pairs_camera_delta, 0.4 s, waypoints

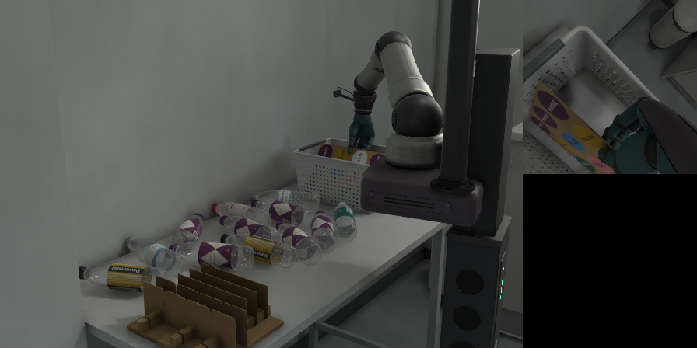R 306 -76 2108, -36 89 -28, 38 41 83, 0, tips 15 38 125, 21 52 125, 4 50 125, -12 48 122, -28 49 109. Base. Camera 1453, -2 -96 -29

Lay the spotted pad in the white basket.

position x=-1 y=+13 z=+3 rotation rx=-0.6 ry=-0.1 rz=+0.4 grip=+3 thumb thumb_x=+0 thumb_y=-3 thumb_z=+0 index index_x=+0 index_y=+3 index_z=+0 middle middle_x=+0 middle_y=+3 middle_z=+0 ring ring_x=+0 ring_y=+4 ring_z=+0 little little_x=+0 little_y=+4 little_z=+0
